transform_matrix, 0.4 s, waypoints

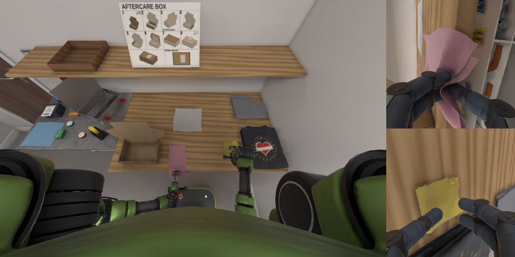R 403 -264 122, 64 0 -77, 77 0 64, 20, tips 0 -19 145, 12 18 146, -12 18 147. L 277 120 5, 93 0 -37, -37 0 -93, 0, tips 0 2 140, 12 -7 145, -12 -8 144. Base. Head 0 60. Camera 98 1 975, 50 0 -87, 0 -100 0
right matrix: -0.002 0.767 0.641 0.403 1.000 0.003 0.000 -0.264 -0.002 0.641 -0.767 0.122; gripper: 0.020; thumb: 0.000 -0.019 0.145; index: 0.012 0.018 0.146; middle: -0.012 0.018 0.147
left matrix: -0.003 -0.375 0.927 0.277 -1.000 -0.003 -0.005 0.120 0.004 -0.927 -0.375 0.005; gripper: 0.000; thumb: 0.000 0.002 0.140; index: 0.012 -0.007 0.145; middle: -0.012 -0.008 0.144
base: 0.000 0.000 0.000
head: 0.001 1.048

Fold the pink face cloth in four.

right matrix: -0.002 0.768 0.641 0.403 1.000 0.003 0.001 -0.265 -0.001 0.641 -0.768 0.121; index: 0.012 0.019 0.146; middle: -0.012 0.018 0.146
left matrix: -0.001 -0.517 0.856 0.292 -1.000 0.003 0.001 0.120 -0.004 -0.856 -0.517 0.030; thumb: 0.000 -0.009 0.134; index: 0.012 0.005 0.138; middle: -0.012 0.004 0.138
head: -0.001 1.048
